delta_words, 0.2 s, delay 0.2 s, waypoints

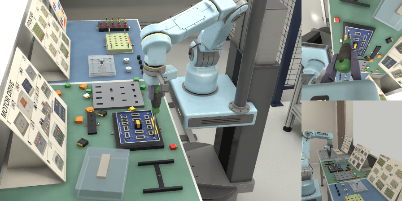R 29 649 1033, -1 100 3, -85 1 -52, 31. Base. Camera 852, 2 54 84, 100 -4 0

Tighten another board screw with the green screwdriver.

R right 10 near 6 ccw 49 close 30 B500500500
